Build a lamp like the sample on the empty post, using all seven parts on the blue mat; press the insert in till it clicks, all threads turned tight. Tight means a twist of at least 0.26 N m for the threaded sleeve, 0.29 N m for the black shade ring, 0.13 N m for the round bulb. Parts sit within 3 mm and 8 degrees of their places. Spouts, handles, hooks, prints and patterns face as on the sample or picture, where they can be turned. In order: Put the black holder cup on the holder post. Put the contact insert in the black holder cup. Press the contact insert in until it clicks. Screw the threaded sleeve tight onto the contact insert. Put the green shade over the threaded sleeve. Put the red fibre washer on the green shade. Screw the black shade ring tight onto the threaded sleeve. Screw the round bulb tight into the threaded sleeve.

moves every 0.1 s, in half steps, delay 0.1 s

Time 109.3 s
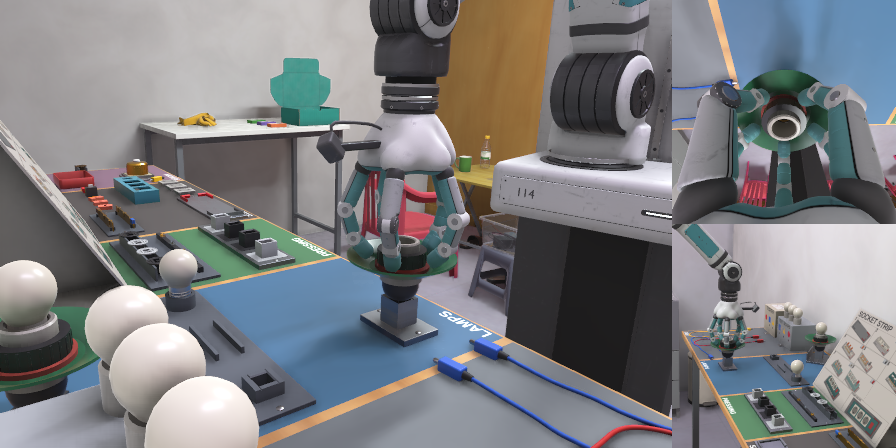C515 R522539393500600500518500598067t500458647i539487647m524533647r476533647l461487646e584412441

R500498502500396500500
R498500502500394500500
R500500502500394500500
R500498502500396498500
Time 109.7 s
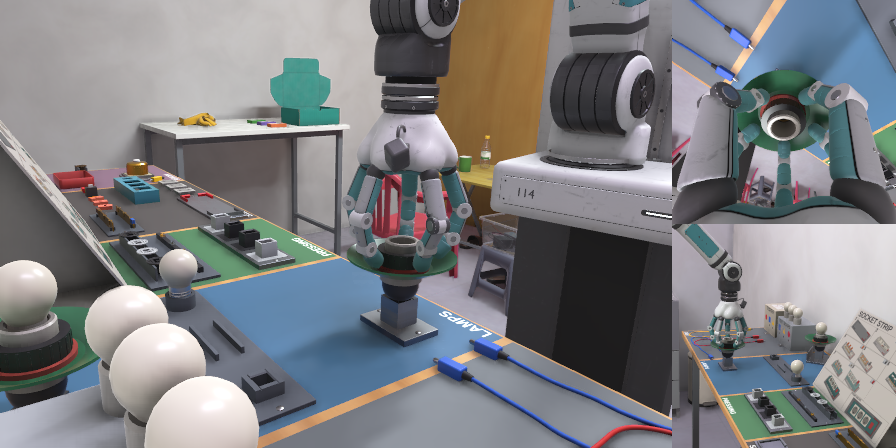C515 R522539393500600500444500583066t500459647i539487647m524533647r476533647l461488646e584412441

R500498502500396498500
R500500502500396500500
R500500502498396500500
R500498502498394500500
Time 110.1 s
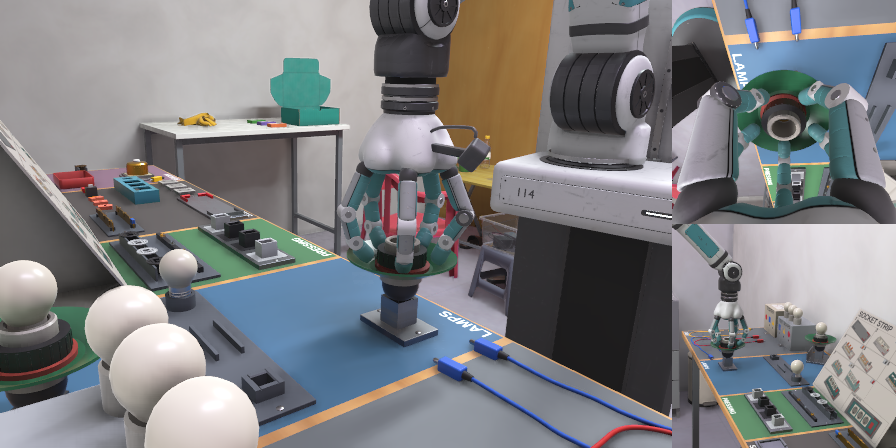C515 R522539393500600500402500520066t500459647i539487647m524533647r476533647l461488646e584412441

R500498502500394500500
R500498502500396500500
R500498502500396500500
R500498502500396500500
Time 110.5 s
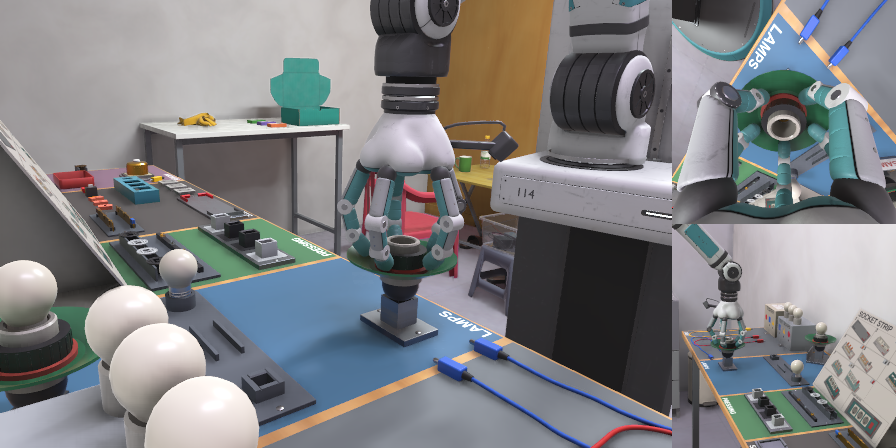C515 R522539393500600500422500438066t500459647i539487647m524533647r476533647l461488646e584412441

R500498502500396500500
R500500502500394500500
R500500502500394500500
R500498502500396500500
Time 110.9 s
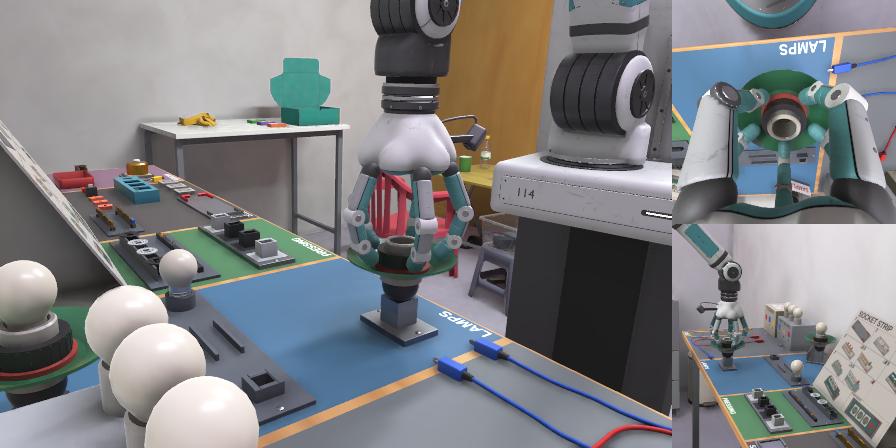C515 R522539393500600500478500402066t500459647i539487647m524533647r476533647l461488646e584412441

R500498502500396500500
R500498502500396500500
R500500502500396500500
R500498502500396500500
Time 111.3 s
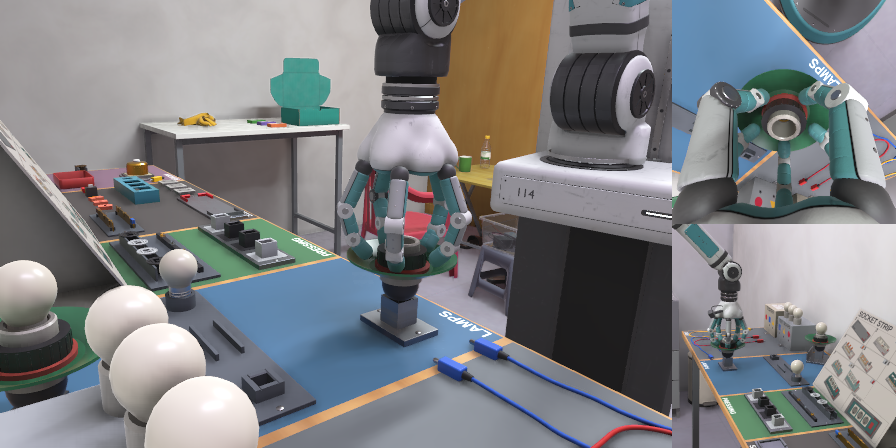C515 R522539393500600500560500420066t500459647i539487647m524533647r476533647l461488646e584412441

R500498502500408500500
R500498502500426500500
R500500502500456500500
hold
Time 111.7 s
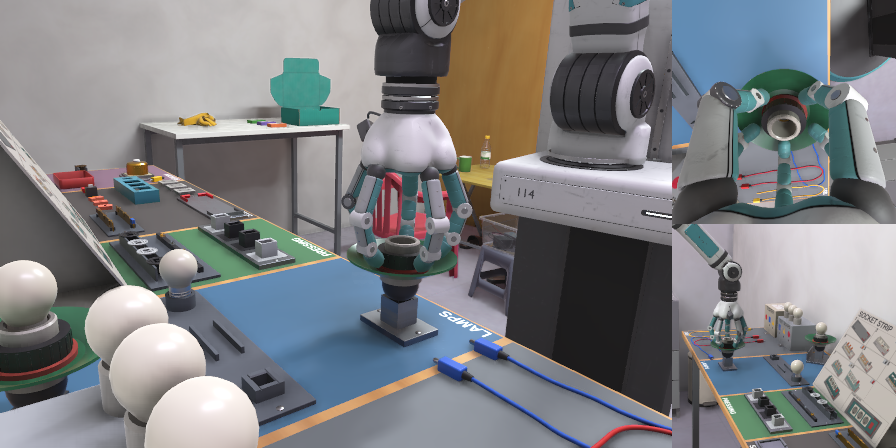C515 R522539393500600500589500454066t500459647i539487647m524533647r476533647l461488646e584412441

hold
Rt500502500i499501500m499499500r501499500l501500500
R500500502t500505500i495502500m497496500r503496500l504501500
Rt500505500
R500500502t500505500i495501500m497496500r503496500l504501500
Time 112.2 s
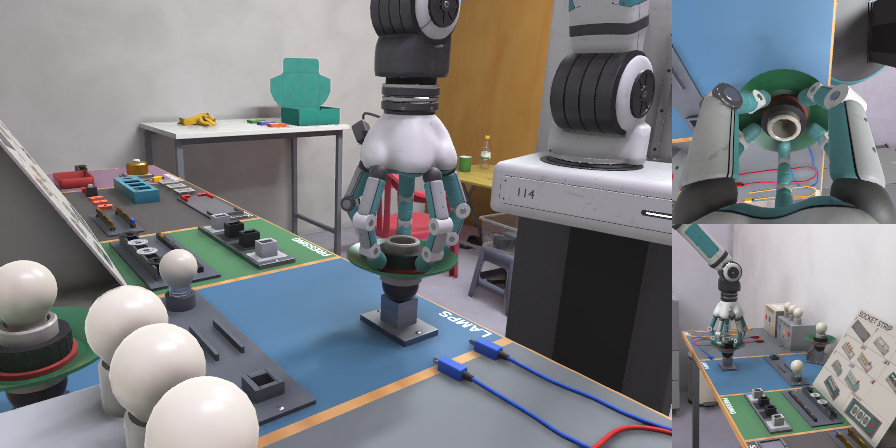C515 R522540393500600500589500454059t500463647i536489647m522530647r478531647l464488646e584412441

R500500502t500505500i495501500m497496500r503496500l504501500
R500502502498504500500t500505500i495501500m497496500r503496500l504501500
R500500502498524500500t500503500i495502500m497496500r503496500l504501500
R500500502500550500500t500500499i500501500m500500499r500499500l504502500
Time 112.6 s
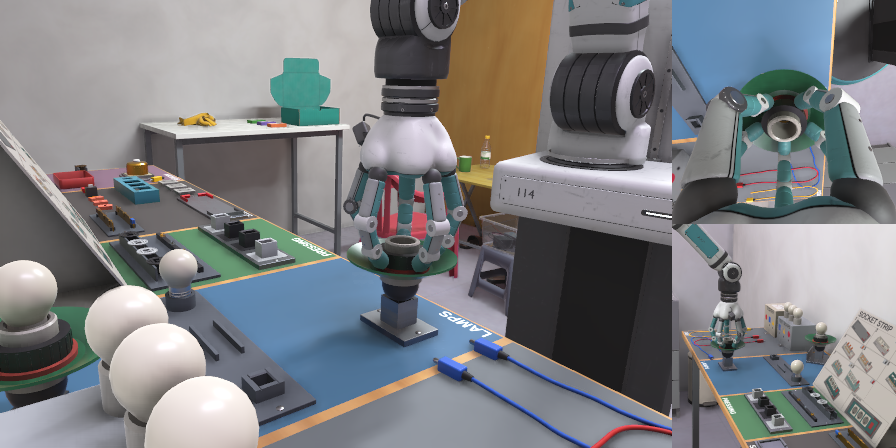C515 R522540393500600500585500448052t500467647i532489647m520527647r480528647l467489647e584412441

R500500502500578500500t500502499i498501499m499498499r501498499l501500500
R500500502500596500500t500511496i487504495m492489495r508488495l511504496
R500500502500604500500t500519493i476508489m485480490r515479489l522507490
R500500502500604500500t500523489i470510483m481474484r519474483l529509484
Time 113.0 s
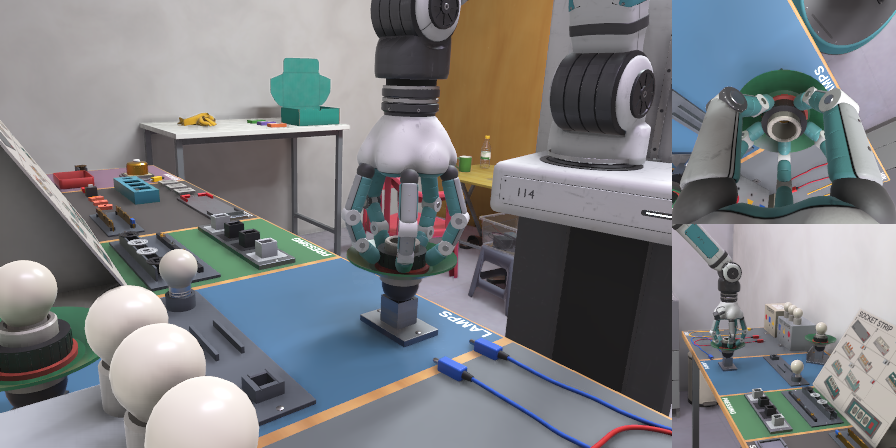C515 R522540393500600500536500407049t500468647i530490646m520526646r481527647l469490646e584412441

R500500502500604500500i471510484
R500500502500606500500
R500500502500606500500m481476484
R500500502500606500500
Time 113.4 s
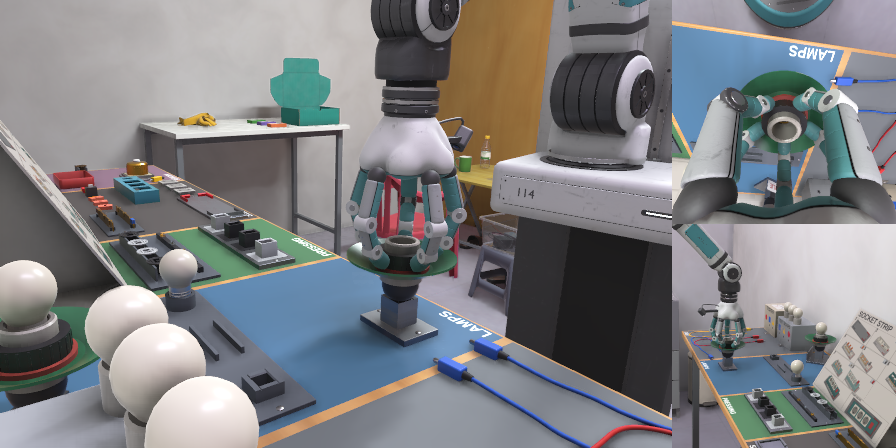C515 R522540393500600500460500408048t500469646i530490646m520526646r481527646l470490646e583412441

R498500502500606500500
R498500502500606500500
R498500502500604500500
R500500502500604500500
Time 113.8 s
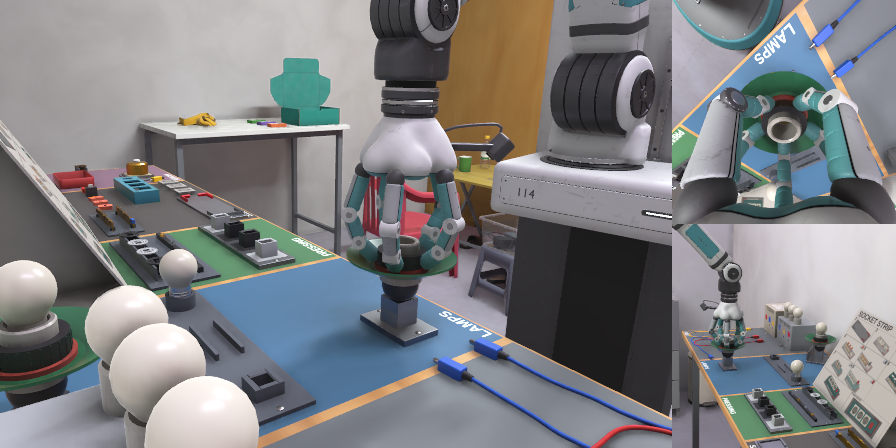C515 R522540393500600500407500462048t500469646i530490646m520526646r481527646l470490646e583412441

R500500502500606500500
R498500502500606500500
R498500502500606500500
R500500502500606500500
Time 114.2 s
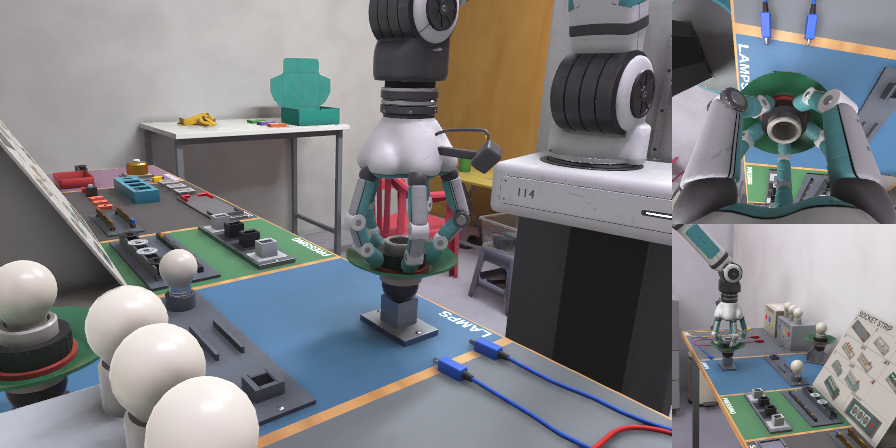C515 R522540393501600500408501538048t500469646i530490646m520526646r481527646l470490646e583412441

R500500502500606502500
R501500504500606502500
R501500504500602500500
R498500502500592500500
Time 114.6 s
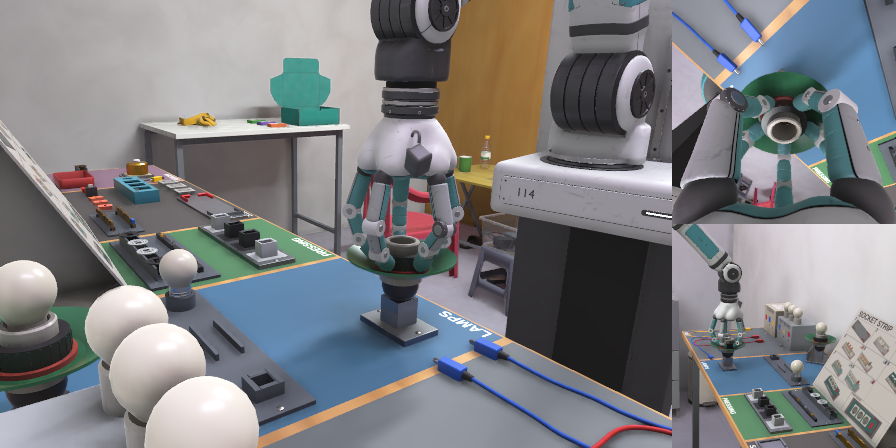C515 R522540393500600500460500592048t500469646i530489646m520526646r481527646l470490646e583412441

R498500502500578500500
R499500504500562500500i472512484m479477484l527507485
R499500504500548500500m477479485l528504486
R498500502500528500500i473515484m475480484r514473485l527502486
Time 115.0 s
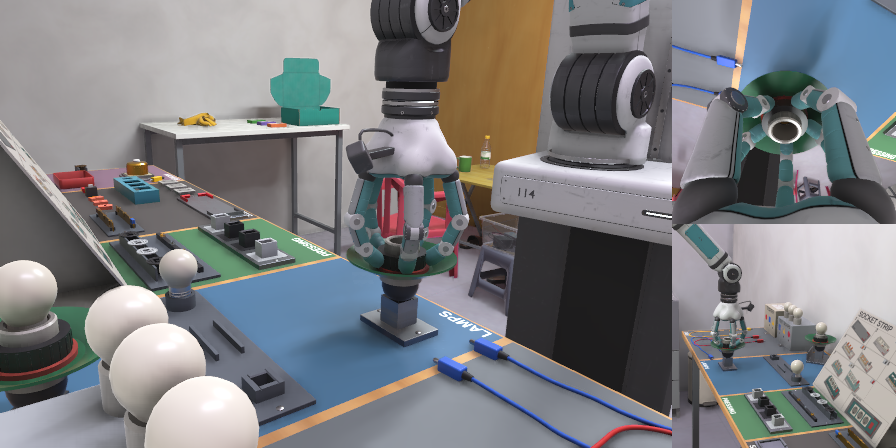C515 R522541393500600500505500600048t500469646i530486646m524523646r485528646l470494645e583412441

hold
Ri473518484m473481484r511472485l527500487
hold
Rt500515494i480513490m480485490r510480491l520502492
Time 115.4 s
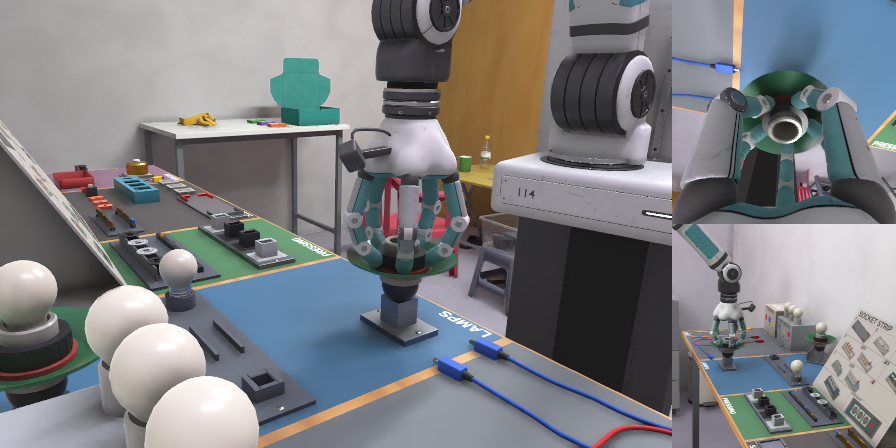C515 R522541393500600500508500600048t500469646i530487646m523524646r485528646l470493645e583412441

R499498504500502500500t500505498i494504498m494496498r503494498l506500498
Rt500499500i500499500m501500500r501500500l500501500
R496498503500502498500r500501500l499500500
R496496503i500500499m500501500
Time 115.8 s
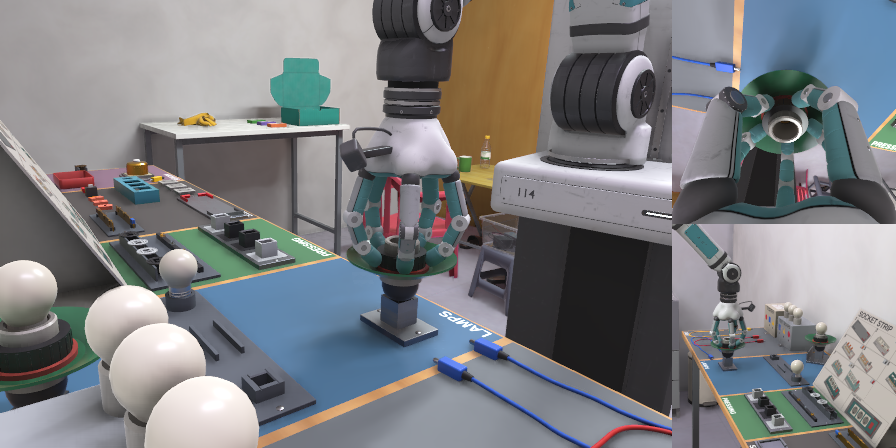C515 R522540393500600500508500600052t500467647i532485647m525524647r485530646l468493646e583412441

Rt500500499i500501500r499500500l500499500
R498496502t500497499i503500499m501503499r498502499l498499499
R498494502t500492500i507500500m502507500r494505500l493496500
R500488502t500490500i509501500m501509500r492505500l490494500
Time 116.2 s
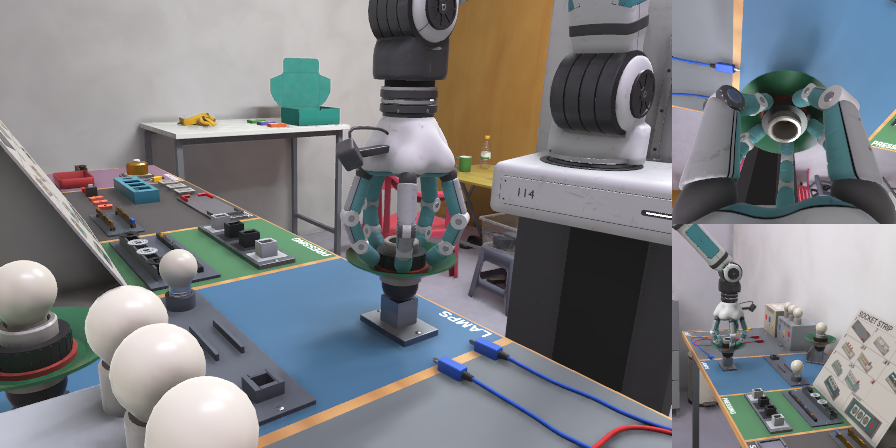C515 R521540393501600500508500600058t500463646i534485646m526527646r483532646l465492646e583412441

R500476502t500494500i507501500m500507500r493503500l493495500
R492464503499492504500t500498500m499504500l497497500
R471456509489466520500i501501500
R451454512484438535500
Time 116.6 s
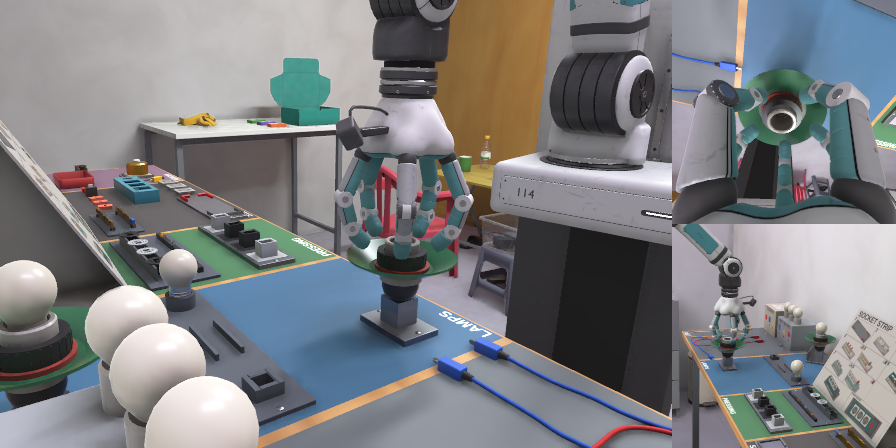C515 R519533393495600497498503600069t500457646i540486646m526534646r476535646l459487646e588411445

R442454516487426545500
R442458514494426548500r499499500
R443464512500428549500
R443466512508432549500
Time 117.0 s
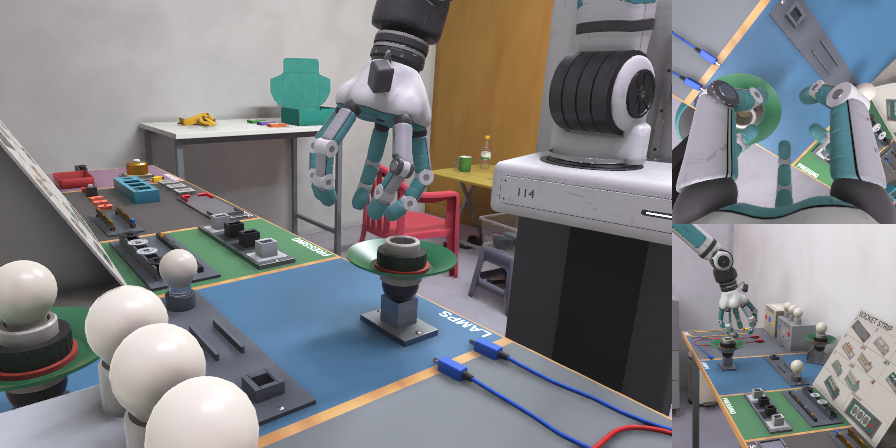C515 R506524395468593481445499584069t500458646i541487646m525534646r475534646l459487646e597409452

R441470512514434548500
R437478513524434545500
R431486514533434541500
R431502512540434530500
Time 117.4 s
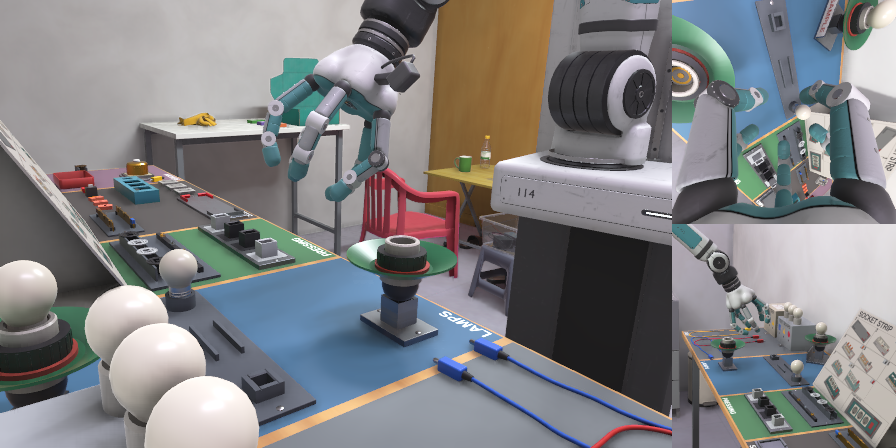C515 R492519398450583475418465546069t500458646i540487646m525534646r475534646l459487646e597409452

R433520511546434519500
R433530509546434510500
R439530508547436500500
R443528510545438492500
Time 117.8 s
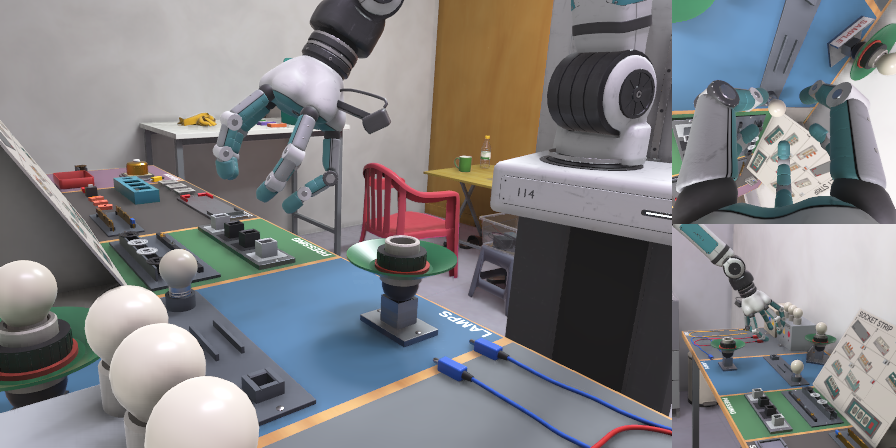C515 R476525400457588481413454482069t500458646i540487646m525534646r475534646l459487646e582412446

R445528509542436485500
R441532510541432479500
R437534509540426475500
R435536509535420470500
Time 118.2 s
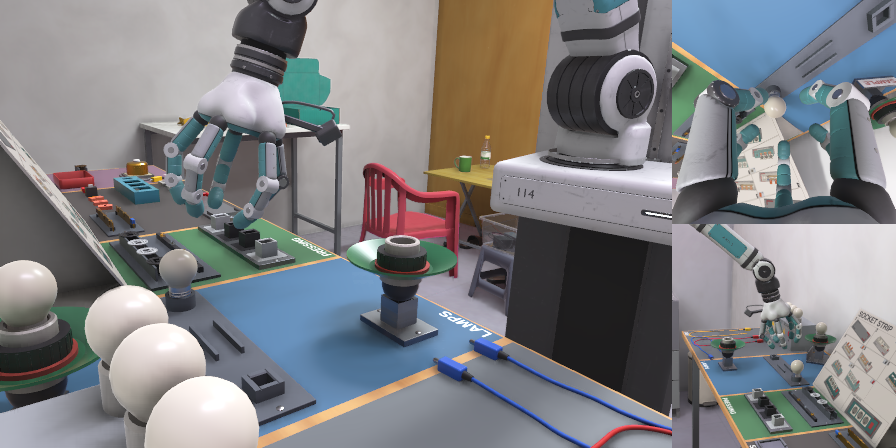C515 R465532402477597491427477435069t500458646i540487646m525534646r475534646l459487646e562420439

R437534509527422467500
R453524508518442473500
R472514505509462484500
R490502502503482493500
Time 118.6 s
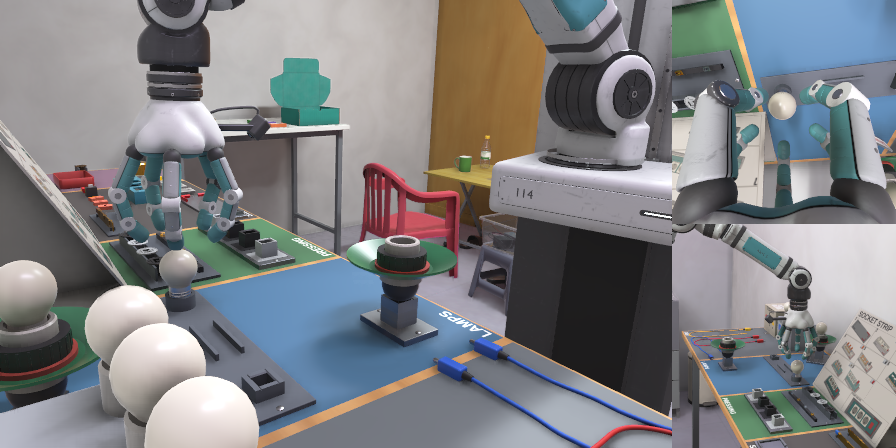C515 R455538403499600500461500408069t500458646i540487646m525534646r475534646l459487646e544433434

hold
hold
hold
hold
R502500502r500501500l499499500
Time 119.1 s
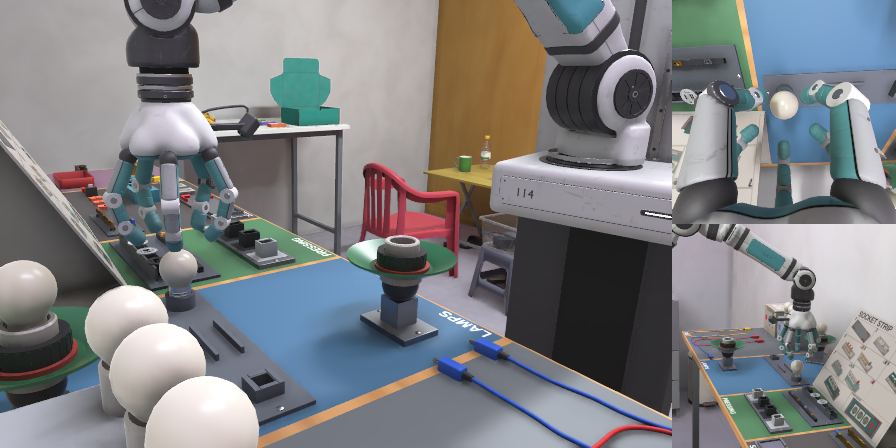C515 R455538403500600500462500407069t500458646i540487646m525534646r475534646l459487646e543434434

R502510502t500503500i497501500m498498500r502498500l503500500
R500522502t500504500i496501500m497497500r503497500
R500536500t500504500i496501500m497497500
R500542502t500504500i496501500m497497500r502497500l503501500
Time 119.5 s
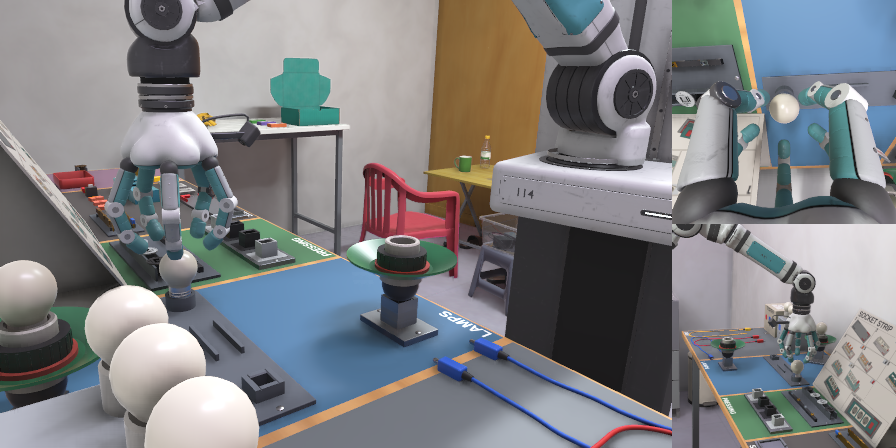C515 R455543403500600500462500407063t500461646i537488646m523532646r477532646l462487646e542435434

R502538502t500504500i496501500m497497500r502497500l503501500
R502526502t500504500i496502500m498497500r502497500
R502512500t500504500i496502500m498496500r502497500l503501500
Rt500504500i496502500m498496500r502497500l503501500
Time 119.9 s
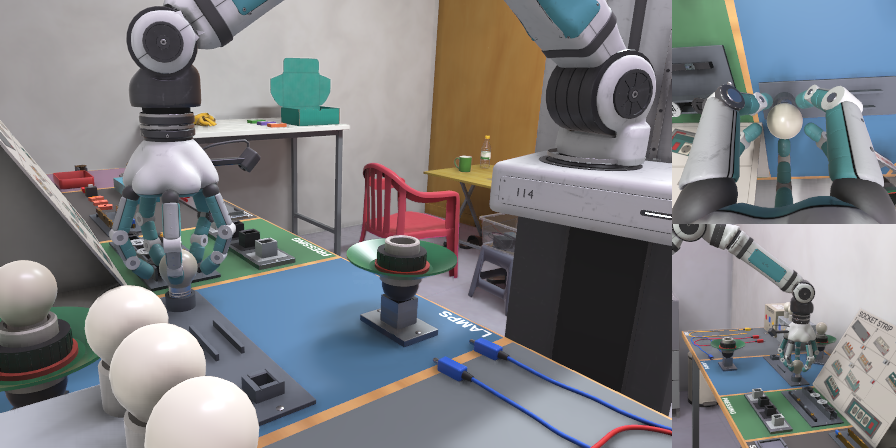C515 R455549403500600500462500407054t500466646i533489646m521528646r479529646l464488646e540437433

Rt500504500i496501500m498497500r502497500
R502498502t500504500i496501500m497497500r502497500l503501500
Rt500504500i496501500m497497500r502497500l503501500
Rt500504500i496501500m497497500r502497500l503501500
